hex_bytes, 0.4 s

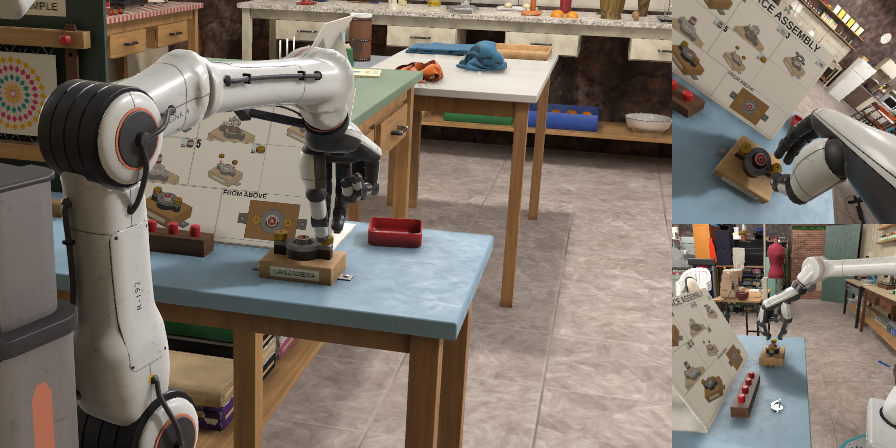R -3 447 1499, 2 100 5, 26 -5 96, 24, tips 22 43 176, 33 89 178, 9 89 178, -14 57 94, -30 55 85. Base. Camera 1334, 1 29 96, 100 -3 0

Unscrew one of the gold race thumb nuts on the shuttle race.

8007F3882800800800D1A800800800800800800800800800800800800800800800800800800
